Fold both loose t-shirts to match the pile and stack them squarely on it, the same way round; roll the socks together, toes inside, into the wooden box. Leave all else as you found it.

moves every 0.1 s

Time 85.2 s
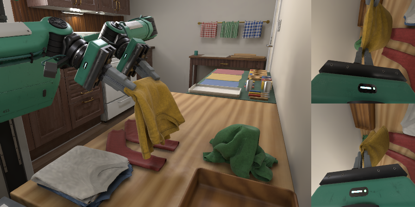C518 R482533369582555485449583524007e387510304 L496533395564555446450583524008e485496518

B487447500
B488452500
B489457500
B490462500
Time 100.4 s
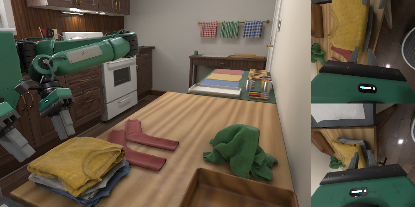C518 R420571363556583496423554535029e365528275 L434571389539583459423553535029e466511486

R496492500499496503500e497488498 L497492504500496504500
R496491500498496503500e499487498 L498491503500496505506
R497490500498496504500 L498490504500495505500
R497489500498496504504 L499489505500494505500
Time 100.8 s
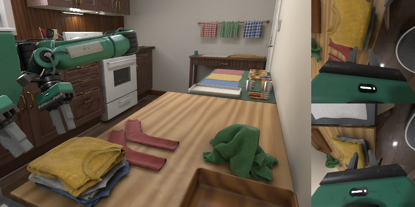C518 R419568362552585497419550529033e364523275 L433567390536585462417548530035e465510488

R497489499498495504500 L500489505501494506500
R497488499498494505500 L500489505501494506504
R498488499498494505500 L500488506500494507500e497494508
R499487500498494505504 L501487506500493507500e498493511
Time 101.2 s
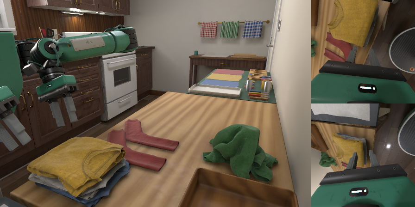C518 R418562362545589499413545520041e363518274 L434562393530589466410538521039e464507491

R499487500498493505500 L502487506501492507500
R499487500497491505503 L503487506501490507505
R501486499496488505500 L505486506500487506500
R502486499495486505500 L506486506500484505500
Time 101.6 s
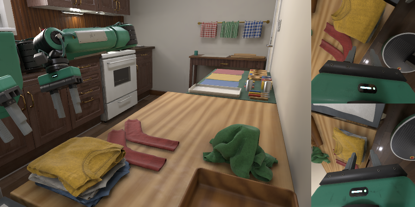C518 R419556361538593501407538503044e363514275 L436556395526592472404528505044e463504494

R504486498494485505500 L508486506500483504500
R507485497494484504505 L510486505500483505505
R509486496494484504500 L512486505500483505500
R510486495494485504500 L514485505500483505500
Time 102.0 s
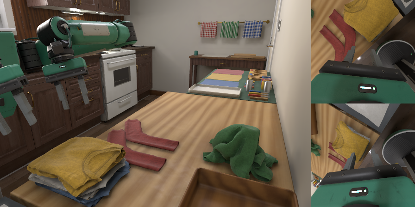C518 R422550360531595500407530477049e365510276 L441550398525594479404521479049e463502495

R512486495494485504500 L516486504500483505500e498494504
R513486495494485504505 L517487504500483505505e498494504
R514486494495485504500 L519487504500484504500e498495503
R516487493495486504500 L520487503500485504500e498495502
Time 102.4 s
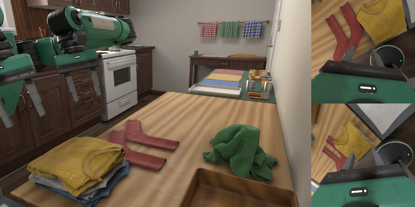C518 R428545357525597499413522456054e367506278 L448545399523596484411514458054e461499497

R516488493495486504500 L520487503500485504500e499497501
R516488493495487503503 L520488503500485504504e499497500
R516488493495488503500 L520489502500486504500e500499500
R516489494495488503500 L519489502500487503500e500499499
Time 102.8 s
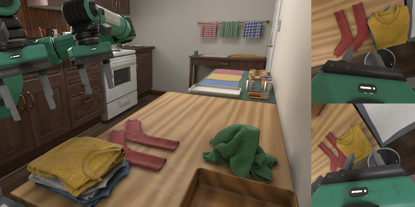C518 R437539354519598496424512436057e371503282 L459539400519598489423508437058e461497498

R515490494496489503500 L518490502500489503500e500498499
R513491494496490502503 L517491502500490503500
R512492494496492502500 L516491501500490502500
R511493496497493502500 L513493501500492502503
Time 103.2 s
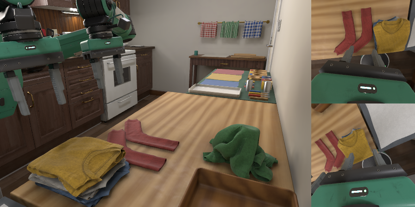C518 R442536351516598493433506426060e375501285 L466536400517598492433505426058e461496497

R506495498 L507496501500496501500
hold
R498499500
hold
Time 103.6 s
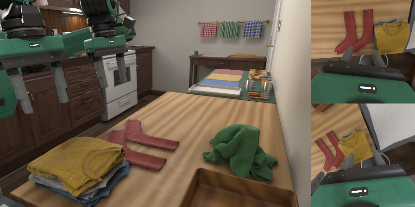C518 R444535351516599493435504424060e376500286 L468535401516598493435505424061e461496497

hold
L499499500
hold
hold
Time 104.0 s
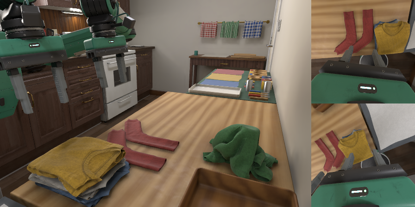C518 R444535351516598493435505424060e376500286 L468535401516598493435505424061e461496497

hold
hold
B501503500
B502510500
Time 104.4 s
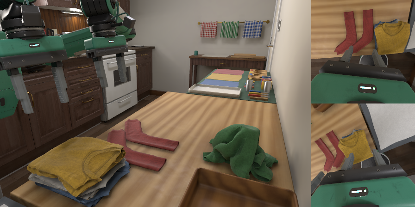C518 R444535351516598493435505424060e376500286 L468535401516598493435505424061e461496497

B504517500
B506523500
B508529500
B509535499
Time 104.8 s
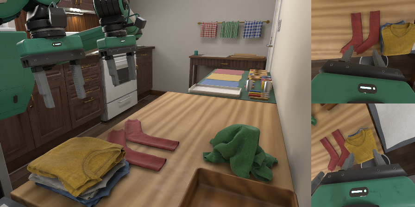C518 R452535360516598493435505424060e382501294 L476535410516598493435505424061e468496505

B510541499
B511546500
B513551500
B514555499
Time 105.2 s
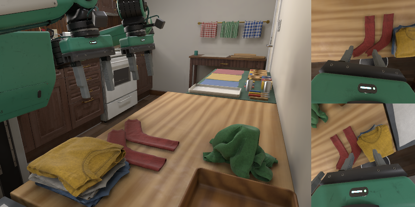C518 R464535375516598493435505424060e395501310 L488535425516598493435505424061e481496521

B515558499
B516562500
B516564500
B517566499
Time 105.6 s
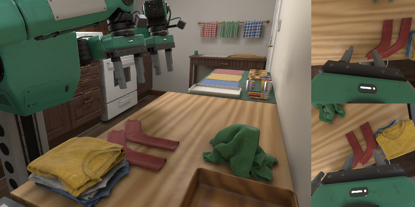C518 R484535399516598493435505424060e413501331 L508535449516598493435505424061e499496542

B518568499
B517568500
B517569500
B517568499
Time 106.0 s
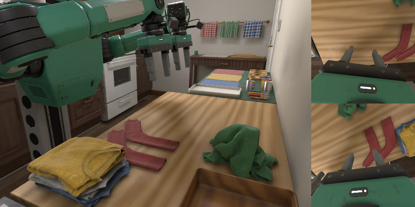C518 R502535420516598493435505424060e433500356 L526535470516598493435505424061e520496567

B517565499
B516564500
B515562500
B515558499
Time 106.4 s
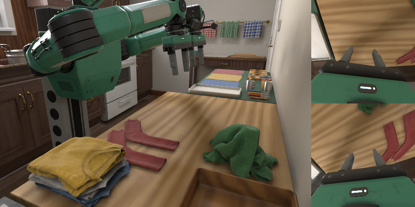C518 R523535446515598492435504425060e452500378 L547535495516598492435505424061e538496589

B514554499
B513549500
B511545500
B510539499
